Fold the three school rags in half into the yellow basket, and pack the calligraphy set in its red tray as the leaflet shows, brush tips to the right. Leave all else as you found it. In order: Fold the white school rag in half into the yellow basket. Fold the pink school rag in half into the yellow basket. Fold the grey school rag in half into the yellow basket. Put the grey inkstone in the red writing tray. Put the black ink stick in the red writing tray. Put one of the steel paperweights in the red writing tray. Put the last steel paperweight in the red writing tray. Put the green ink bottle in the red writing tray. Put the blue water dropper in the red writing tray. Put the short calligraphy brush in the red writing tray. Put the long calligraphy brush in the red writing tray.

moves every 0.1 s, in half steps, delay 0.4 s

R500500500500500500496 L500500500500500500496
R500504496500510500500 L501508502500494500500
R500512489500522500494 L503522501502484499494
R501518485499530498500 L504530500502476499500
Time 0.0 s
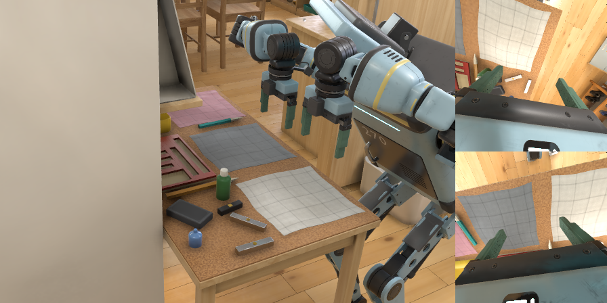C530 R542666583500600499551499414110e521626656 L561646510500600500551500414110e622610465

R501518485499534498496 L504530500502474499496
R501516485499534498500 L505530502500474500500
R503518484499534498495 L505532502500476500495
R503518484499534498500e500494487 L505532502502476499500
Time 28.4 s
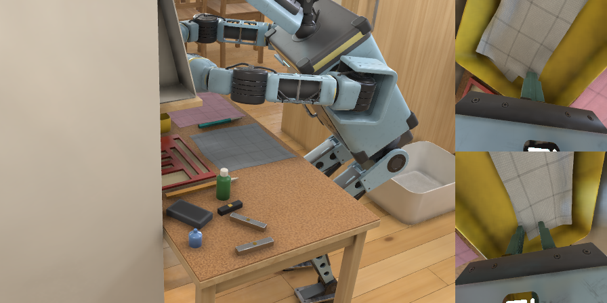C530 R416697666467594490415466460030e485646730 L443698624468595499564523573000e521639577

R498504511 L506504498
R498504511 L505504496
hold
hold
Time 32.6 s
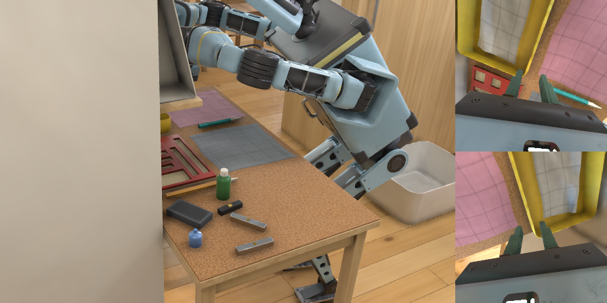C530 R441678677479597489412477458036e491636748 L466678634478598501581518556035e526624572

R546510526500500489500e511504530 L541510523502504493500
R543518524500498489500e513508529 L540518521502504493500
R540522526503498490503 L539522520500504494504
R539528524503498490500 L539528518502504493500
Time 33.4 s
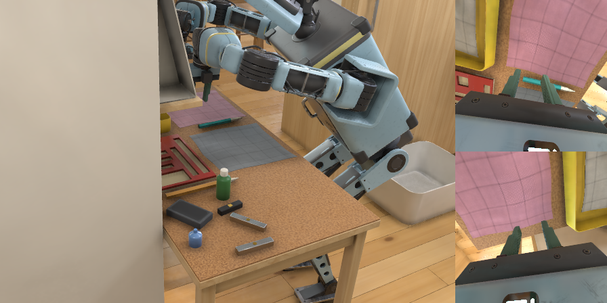C530 R461684688494599492411491455044e497638762 L485683644491599505587506549044e525626572

R526542518503498490500 L526544514500504494500
R515528512 L515526507500502496503
L505508502
R502500499
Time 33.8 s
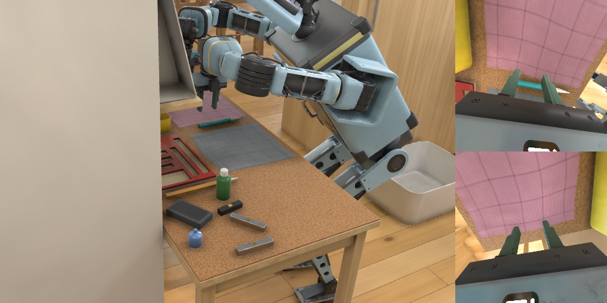C530 R468693694501600493411498455047e500642767 L492693648495600507588501547044e524631572

L500500500
hold
hold
R500512500 L499512498
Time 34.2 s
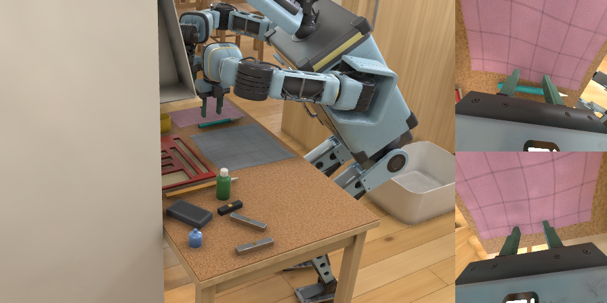C530 R470696695504600494411500454047e500644768 L494696649497600507589499546047e523633573

R501524502 L499524498
R501524502 L498522501
R500514500 L500514500
R500506500 L500508500
R500506500 L500506500500500500497
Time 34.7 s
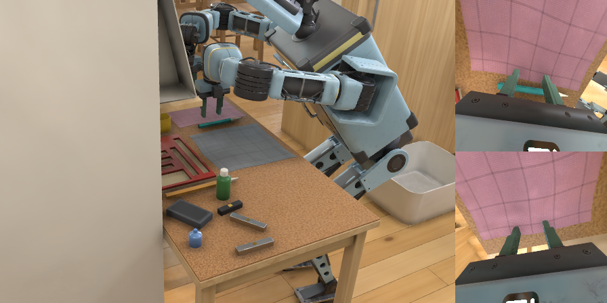C530 R470698695504600494411500454047e500645769 L494698648497600507589499546047e523634572

R500506500499500498500 L500506500500500500508
hold
hold
hold
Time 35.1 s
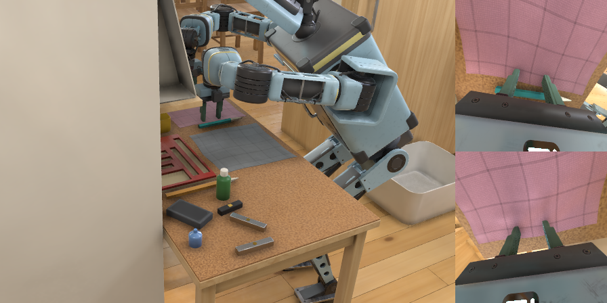C530 R470700695503600494411500454047e500646769 L494700648497600507589500546045e523635573

hold
R500506500500500500492 L502506499499500498494
hold
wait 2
R500506500499500498495 L500506500502500499494
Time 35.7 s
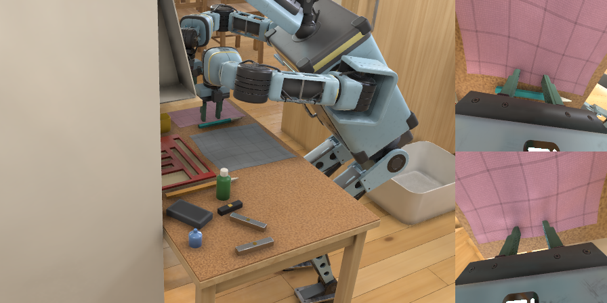C530 R470700695503600493411500454046e500646769 L494700648496600507589500546045e523635573

hold
hold
hold
R500506500500500500494 L502506499499500498494
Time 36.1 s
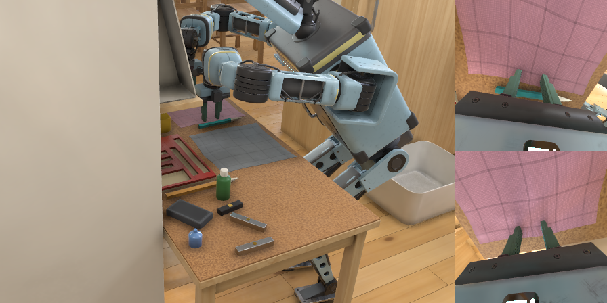C530 R470700695503600493411500454035e500646769 L494700648496600507589500546034e523635572

hold
hold
hold
R500506500499500498494 L503506501500500500494
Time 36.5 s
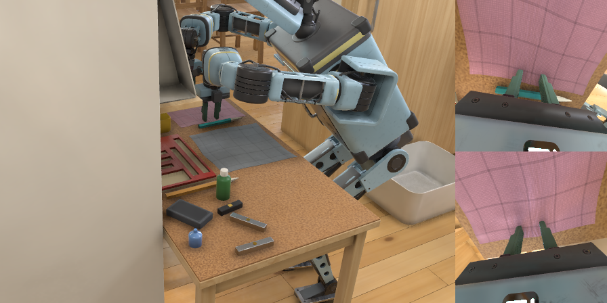C530 R470700695503600493411500454029e500646769 L494700648496600507589500546029e523635572

hold
hold
hold
R500506500502500499495 L500506500499502498495
hold
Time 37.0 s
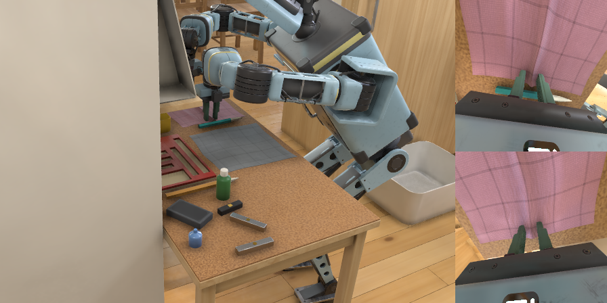C530 R470700695504600493411500454024e500646769 L494700648496600507589501546023e523635572

hold
hold
R502506499499500498493 L500506500502500499494
hold
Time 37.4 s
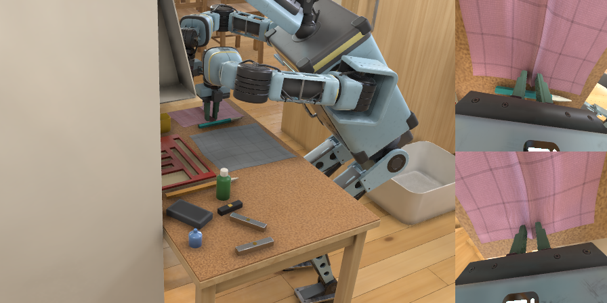C530 R470700695503600494411500454019e500646769 L494700648497600507589500546018e523635573

hold
R500506500500500500500
R500506500500500500494 L500506500499500498493
R500506500500500500494 L500506500499500498493
R501506502499500498495
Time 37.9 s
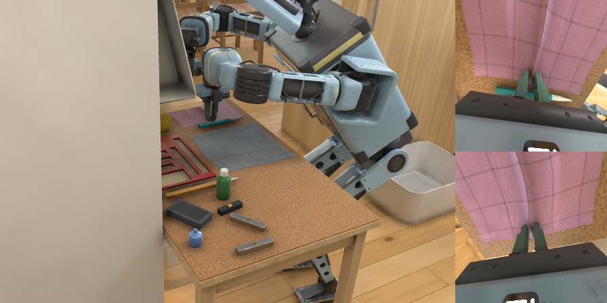C530 R470700695504600493411500454013e500646769 L494700648497600507589500546013e523635572

hold
hold
hold
hold
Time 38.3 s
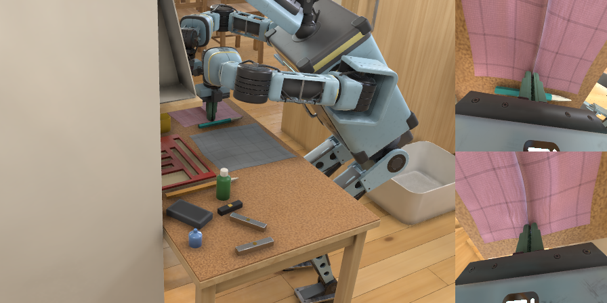C530 R470700695503600493411500454003e500646769 L494700649497600507589499546003e523635573

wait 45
R501500502 L499498498
R501490502 L499490498
R500482500e499486498 L500480500501500502495
R500474500501500502500 L500474500e503476501
R500468500500496504500 L498468501500496504500e506472500
R497462499498494507500 L496462500498494507500e506474500
R496456500499494509500 L497456499498492507500e508470499
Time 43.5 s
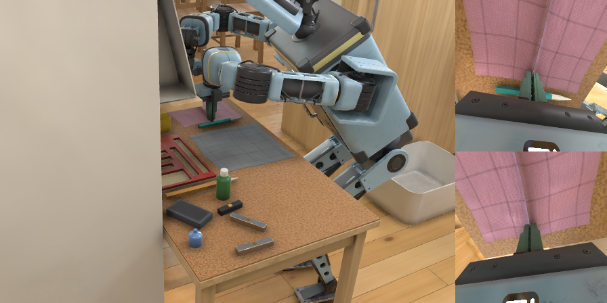C530 R470699695504600493411500454003e500645769 L494699648497600507589499546003e523634572

R496448500500492511500 L497448499499492509500
R496444500498492511500 L496444500499492509500
R496442500497492510500 L496442500499492509500
R496442500499492509500 L496442500499492509500
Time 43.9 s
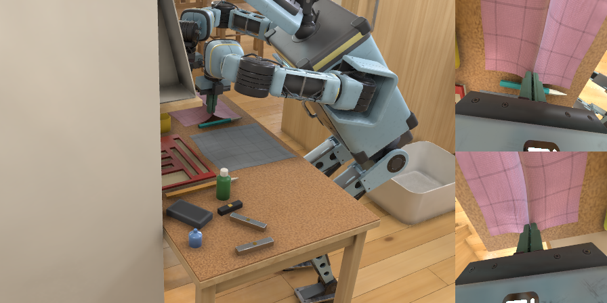C530 R470691695500600492413497452003e501641769 L494691648493600506587503548002e525628572

R496444500499492509500 L496444500499494509500
R493450498497492510500 L495450498499494509500
R493458498497494510500 L493456498499492509500
R493468498499494509500 L493468498499492509500
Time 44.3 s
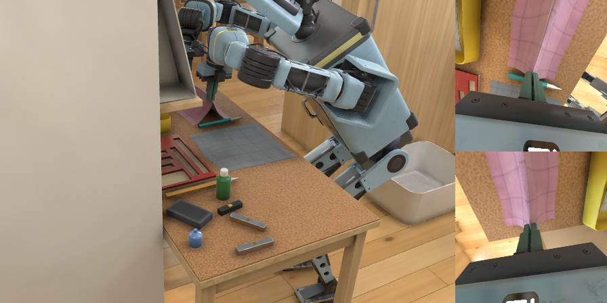C530 R469679695493599491416489447003e502637770 L493679648486599505584509554002e527621572

R493478498500492511500e505486502 L493478498499492509500
R485486495500496513500 L487486494497494510500
R476492492501500515500 L479492491495496510500
R465498485504500516500 L467498485495498510500
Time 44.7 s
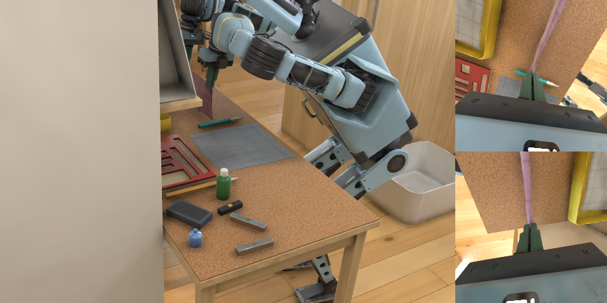C530 R468668695486598489420482442003e503634770 L491668648479598504580515558002e529615573

R454498479506500517500 L456498480495498510500
R445496473506500517500 L448496475495496510500
R440496471504500516500 L443496472493496511500
R438498470504502516500 L440498471493498511500
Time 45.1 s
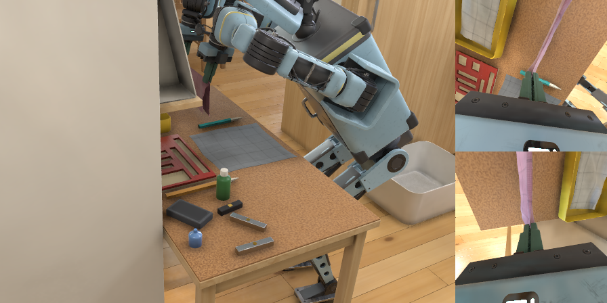C530 R464666693477597489424475440003e502632768 L488666647472596501577522561002e530613573

R435498469504502518500e480490458 L438498472494498513500e500500500
R439498469504500518500e483490461 L442498470496496512500e501498502
R443496472502500516500e485494465 L445498472496498512500
R447502473499500513500 L450504474495498510500
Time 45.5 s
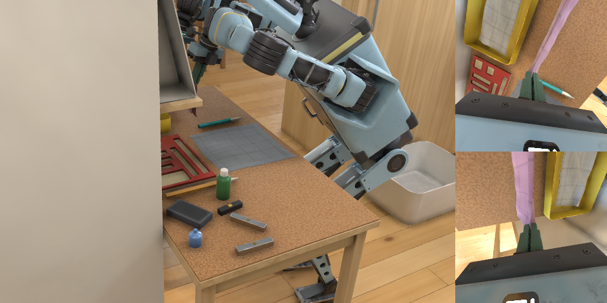C530 R452665687466594493427469439003e497631760 L476665641465593496573530561002e529614573

R450510474496500512500 L452510475493500511500
R452522475496500512500 L452520475493500511500
R454530474495500510500 L452528475495500510500
R454534474493500511500 L454534474495500510500
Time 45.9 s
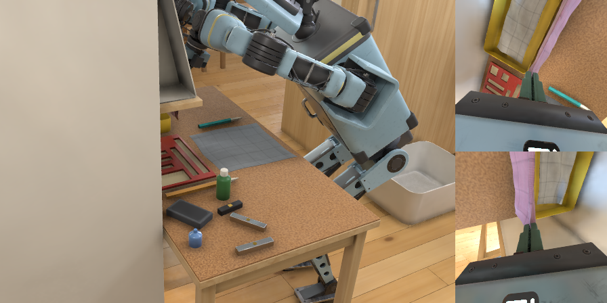C530 R439664681455589495430462439003e493630752 L464665635457590493569538561002e529615573

R455536476493500511500 L457538476493500511500
R457534477493500511500 L457534477493500511500
R463530480495500510500 L463530480495500510500
R479518489 L478518487
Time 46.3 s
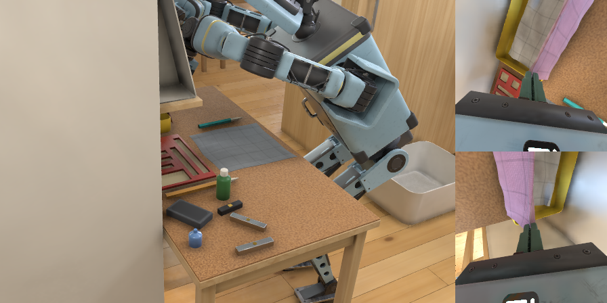C530 R427671674448585492434454441003e490634747 L452671628450586488566547559002e527619574

R494506496499500503500
L500498500
hold
hold
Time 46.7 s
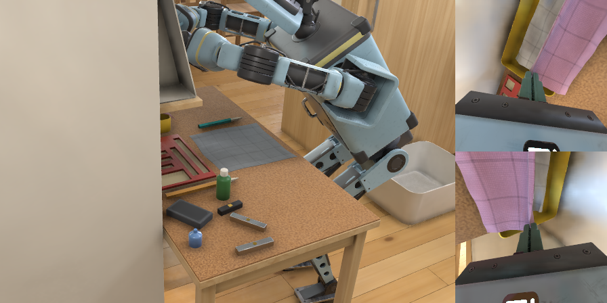C530 R419677670443581489437448442003e488638743 L444677624444582485563553557002e525623574

hold
hold
hold
R486510492 L486512492
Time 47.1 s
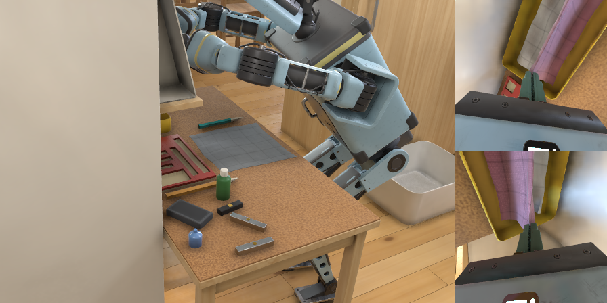C530 R419677670442581489437447443003e489638743 L444677624444582486562553557002e525623574

R471522485 L473522484
R468528482 L468528482
R470524483 L470526483
R474522486 L474524486
R475524486 L476524488
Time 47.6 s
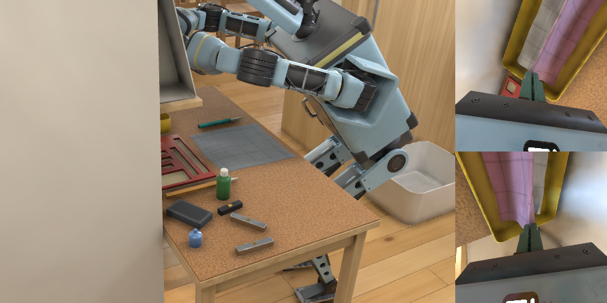C530 R416679669442581489437448443003e488639740 L441679623444582485562553557002e525625574

R476524488 L476524488
R479524489 L478524487
R479524491 L481524488
R481524490 L482524492
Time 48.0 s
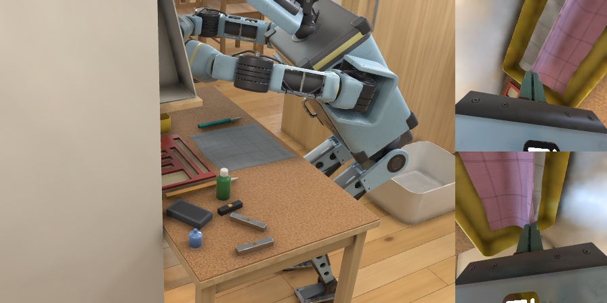C530 R410685665442581489437448443003e486642734 L435685620444582486562553557002e523630576

R484526491 L484526491
R486524492 L486522492
R492512495 L492514495
R497504499
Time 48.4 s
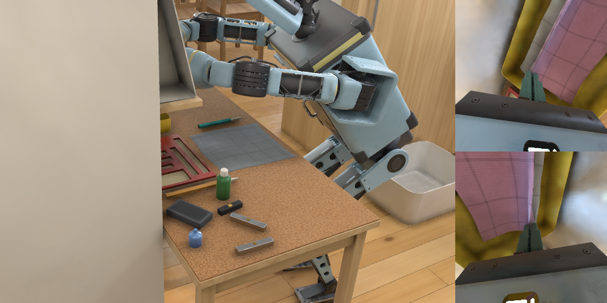C530 R406690663442581489437448443003e485645729 L431690617444582486562553557002e522635577

hold
hold
L500500500
R500500500500500500510 L500500500500500500510
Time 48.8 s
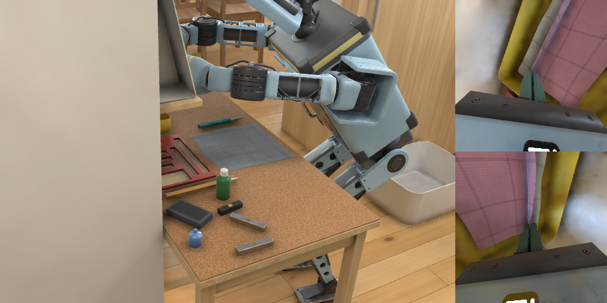C530 R404693662442581489437447443003e485647727 L429693616444582486562553557002e521637578

R495500498500500500508 L495500498500500500508
R492500495500500500516 L492500495500500500516
R492500495 L492500496
R494498496498500501514 L495500498500500500511
L496498500
R500498500 L498498501
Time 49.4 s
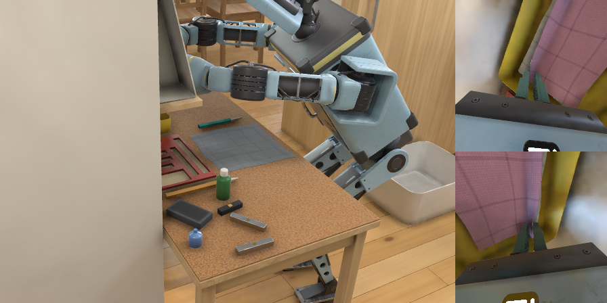C530 R403693662442581489437448443011e485647726 L428693615444582485562553557013e521637578

R503492501 L503492503
R506484504 L508486504
R511476507 L511476507
R517470511 L518468508
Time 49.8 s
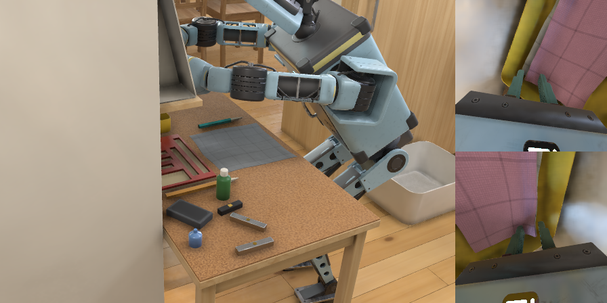C530 R402693661442581489437447443030e485647725 L427693615444582485562553558030e521638579

R531458514500496494500 L533458513504500499500
R547450517498494490500e506468540 L547452517507502495500e514456475
R561452520496494489500e511470552 L559452521506502493500
R563462521495494487500e513478553 L563460519506502493500
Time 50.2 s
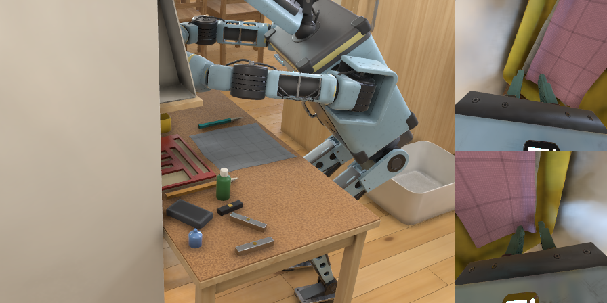C530 R404688662442581489437447443030e485645728 L430688616444582486562553557030e521634577

R539480513 L540478511
R514494503 L513494501
hold
hold
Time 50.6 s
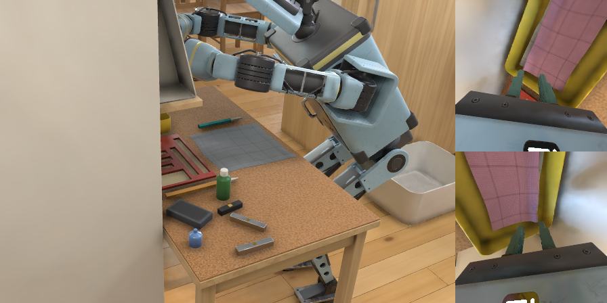C530 R415679666448584485436450441030e487639739 L440679620446584489565549559030e526625571

R525502499501502491503 L527502498502504493500
R554502497503504484500 L556502496503506486503
R568500488502506482500 L569500485504506483500
R573502479502506482500 L571500478504506483500
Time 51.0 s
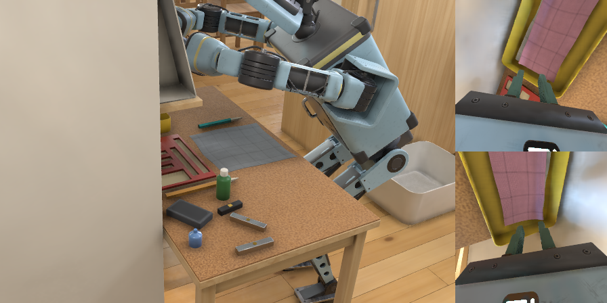C530 R418678667450585483436451441030e488639740 L443678621447584491565547559030e526625570

R576504469502506482500 L574502468503506484500
R577502461502506482504 L577504461502506482503
R579502455502506482500 L579502455504506482500
R581502453502506482500 L579502455504506483500
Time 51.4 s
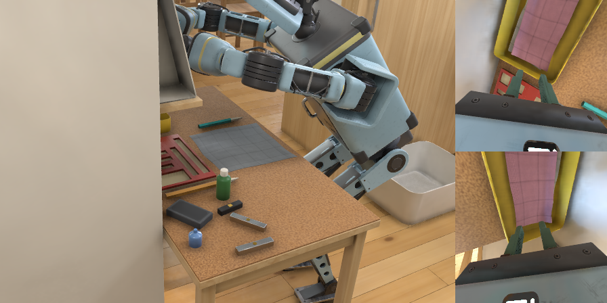C530 R430678665459590486429459443033e488637740 L455678619455589495572539557033e531623561

R579502454502506482500e497488463 L579502454503506484500e528502466
R579500454502504482503e497488463 L577502454503506484504e551496447
R576500459502504482500e496494461 L574500458504506483500
R573502462502506482500 L573502460504506483500
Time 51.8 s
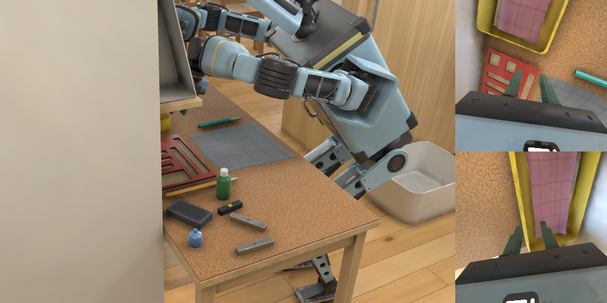C530 R447679656471595489421470446037e487636734 L472678610466594499579529555036e540623548

R567504467501504485500 L567504467501504487500
R565508469500502489500 L565508469500504489500
R564512472501502491500 L564510470501502491500
R562516473501502491503 L562516471502502493503
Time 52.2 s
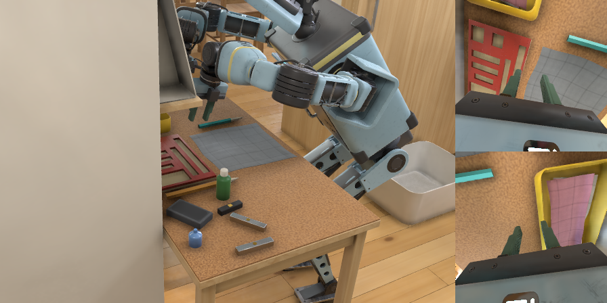C530 R464678647483598491416481449040e486634726 L489678601478597503584518552040e551623537

R562522471502502493500 L560522471502502493500
R560526473502504493503 L560526471501502491500
R560530473499502492500e500506472 L560528471501502491500
R559532474499502492500e500510472 L559532474502504493500
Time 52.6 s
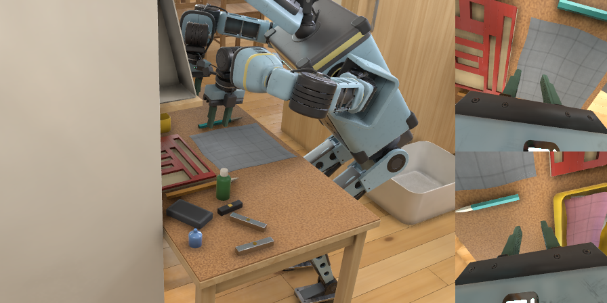C530 R479681640491599492414489451040e486635720 L503680594485599504586511550041e560626529

R557532475502502493500 L557534475502504493500
R556536473501502491500 L554536473502502493503
R556538473499502492503 L554538473502502493500e551520481
R551536477500502494500 L551536477502502493500
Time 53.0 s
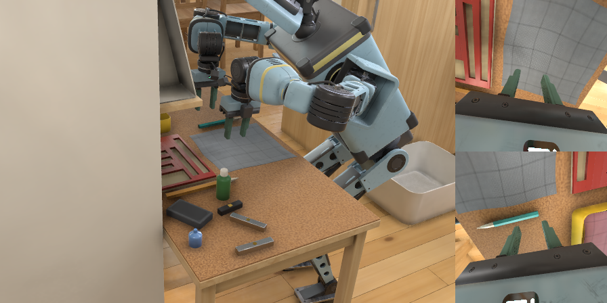C530 R492687634497600493412494452044e486637713 L516686587490599505587506548043e571631523

R531522486500502496500 L531520486500502496500
hold
hold
hold
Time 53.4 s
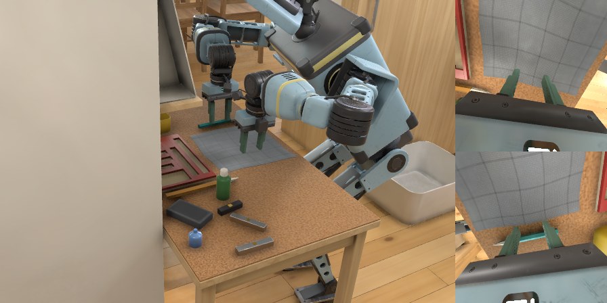C530 R504695628502600493411499454047e486642706 L528695582495600507589501546046e582637518

L500500500
hold
hold
R506512504 L503512501
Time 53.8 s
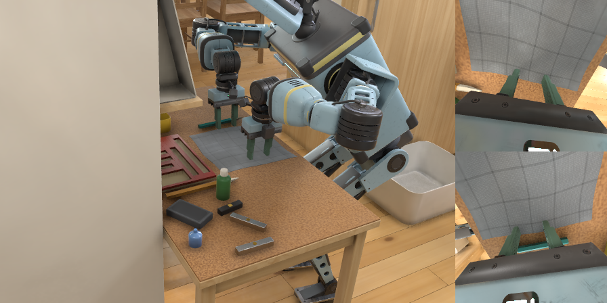C530 R507696627504600493411500454047e486643705 L531696580497600507589500546046e583637518

R511522507 L505522502
R508520505 L503522503
R503514501 L501514502
R500510500 L500508500
R500506500500500500497 L500506500
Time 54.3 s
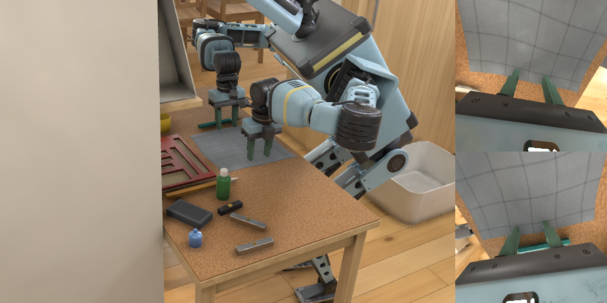C530 R508699628504600493411500454047e486644706 L531699581497600507589500546046e583638518

L500506500500500500497
L500506500502500499490
hold
L503506501501500497509
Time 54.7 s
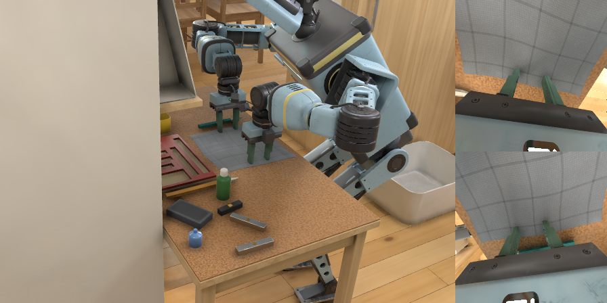C530 R508700628503600493411500454045e486645706 L531700581496600507589500546046e583639518

hold
R500506500500500500503 L499506498500500500500
hold
hold
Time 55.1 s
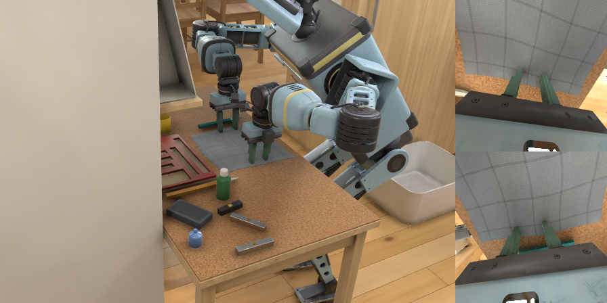C530 R508700628503600493411500454045e486645706 L532700581497600507589500546043e583639518

R500506500502500499490 L497506499500500500492
R500506500502500499490
hold
hold
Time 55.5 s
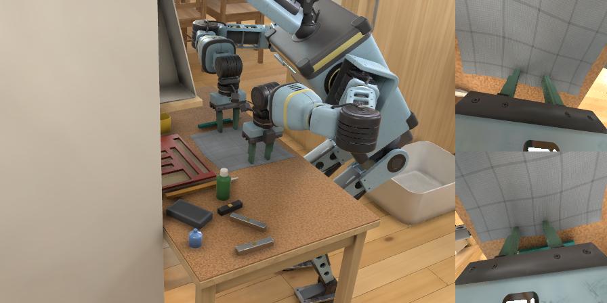C530 R508700628503600493411500454047e486645706 L532700581496600507589500546045e583639518

R500506500499500498495 L499506498501500497493
hold
hold
R500506500500500500492 L502506499500500500494
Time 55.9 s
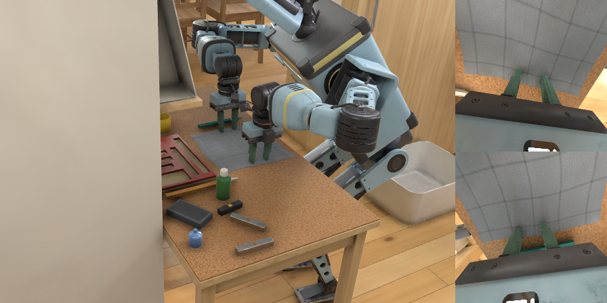C530 R508700628503600494411500454038e486645705 L531700581496600507589501546038e583639518

hold
R500506500502500499493 L503506501501500497492
hold
hold
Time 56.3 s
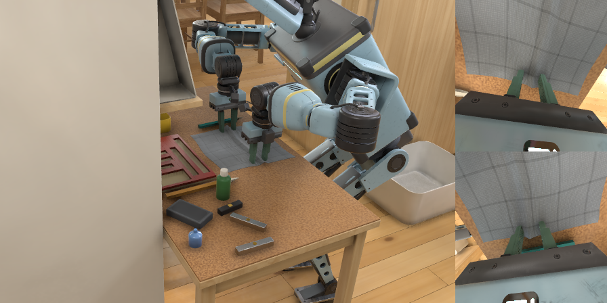C530 R508700628503600493411500455026e486645706 L531700581496600507589500546026e583639518

R502506499500498500493 L502506499500500500494
hold
hold
R500506500499500498494 L503506501501500497493
